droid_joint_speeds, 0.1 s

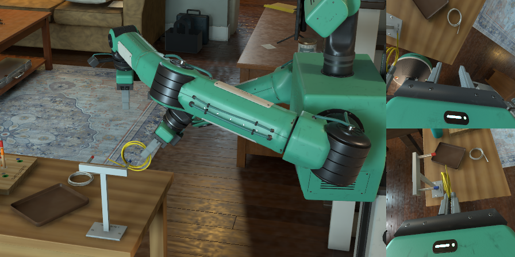R joints 60 24 -62 125 32 -115 79, 544 -81 975, 61 -7 -79, -14 -99 -2, 5. L joints 106 -15 -98 52 -67 77 -108, 624 -246 1064, 5 -22 -97, 11 -97 22, 45. Torso joints 596. Camera 313 1512 1781, 6 -91 -41, -100 -7 1

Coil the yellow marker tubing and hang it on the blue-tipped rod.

[0.17, -0.22, -0.20, -0.23, 0.03, 0.03, 0.15, 1.00, -0.01, 0.00, -0.01, 0.01, -0.01, -0.01, 0.00, 0.59, 0.008]
